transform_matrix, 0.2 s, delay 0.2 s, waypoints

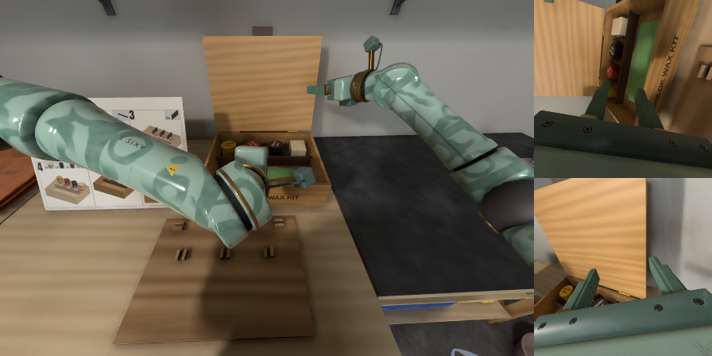R 808 -162 264, 83 50 -25, 52 -86 2, 77. L 530 15 175, 86 -12 -49, -49 5 -87, 39. Base. Head 0 42. Camera 216 0 436, 74 0 -67, 0 -100 0
right matrix: 0.205 0.517 0.831 0.808 0.144 -0.856 0.497 -0.162 0.968 0.018 -0.249 0.264; gripper: 0.077
left matrix: -0.127 -0.487 0.864 0.530 -0.992 0.052 -0.116 0.015 0.012 -0.872 -0.489 0.175; gripper: 0.039
base: 0.000 0.000 0.000
head: 0.002 0.732

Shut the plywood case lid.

right matrix: 0.166 0.464 0.870 0.828 0.014 -0.884 0.468 -0.170 0.986 -0.065 -0.153 0.272; gripper: 0.080
left matrix: -0.136 -0.430 0.893 0.522 -0.991 0.054 -0.124 0.007 0.005 -0.901 -0.433 0.175
